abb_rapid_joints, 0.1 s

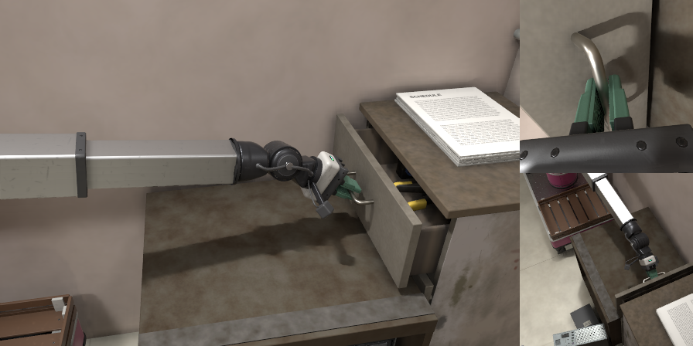R joints -7 81 246 247 -17 -22 -71, 1110 124 74, 87 0 -50, -50 -1 -87, 10. Camera 777 -639 665, 14 82 -56, 99 -17 0
MoveAbsJ [-7.0,80.5,245.6,247.3,-17.2,-21.6,-70.8], vmax, fine, tool0;
g_MoveTo 9.9;

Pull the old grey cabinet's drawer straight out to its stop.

MoveAbsJ [-7.5,80.1,222.1,223.7,-18.3,-21.4,-69.0], vmax, fine, tool0;
g_MoveTo 0.0;
